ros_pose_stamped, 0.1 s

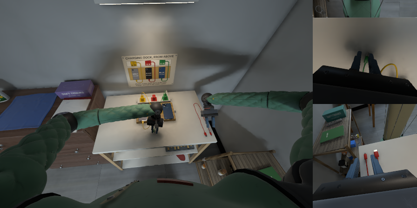R 509 -460 850, -82 0 -57, 0 100 0, 34. L 523 -39 821, -30 9 -95, 27 96 0, 22. Base. Head -6 50. Camera 141 -12 1611, 63 -7 -77, -10 -99 0
right_pose: {position: {x: 0.5091, y: -0.4595, z: 0.8501}, orientation: {x: 0.001, y: -0.887, z: 0.000, w: 0.462}}
right_gripper: {position: 0.0339}
left_pose: {position: {x: 0.5232, y: -0.0389, z: 0.8213}, orientation: {x: -0.133, y: -0.978, z: -0.022, w: 0.156}}
left_gripper: {position: 0.0216}
base: {forward: 0.0000, left: 0.0000, turn_left: 0.000}
head: {pan: -0.105, tilt: 0.872}

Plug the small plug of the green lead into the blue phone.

right_pose: {position: {x: 0.5090, y: -0.4600, z: 0.8503}, orientation: {x: 0.001, y: -0.887, z: 0.000, w: 0.462}}
left_pose: {position: {x: 0.5234, y: -0.0378, z: 0.8207}, orientation: {x: -0.133, y: -0.978, z: -0.022, w: 0.157}}
left_gripper: {position: 0.0217}
base: {forward: 0.0001, left: -0.0001, turn_left: 0.000}
